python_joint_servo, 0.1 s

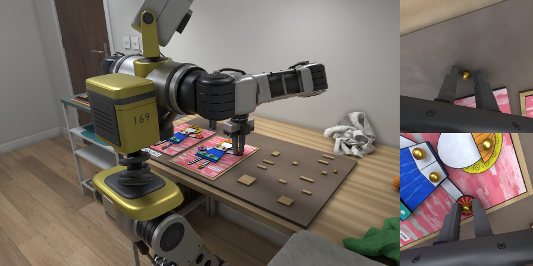R joints 90 18 -112 104 85 -69 7, 372 -30 40, 0 0 -100, 98 -18 0, 19. L joints 87 39 -111 79 92 -67 15, 510 238 24, 0 0 -100, -43 -90 0, 25. Torso joints 387. Base. Camera -427 -668 555, 63 67 -40, 72 -70 -3
right.servo_j([1.576, 0.312, -1.955, 1.814, 1.479, -1.199, 0.129])
right.gripper.move(0.019)
left.servo_j([1.520, 0.679, -1.930, 1.378, 1.607, -1.176, 0.258])
left.gripper.move(0.025)
torso.move(0.387)
base.move(0.000, 0.000, 0.000)

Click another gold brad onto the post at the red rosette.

right.servo_j([1.596, 0.317, -1.936, 1.824, 1.503, -1.219, 0.124])
left.servo_j([1.516, 0.679, -1.930, 1.374, 1.609, -1.172, 0.254])
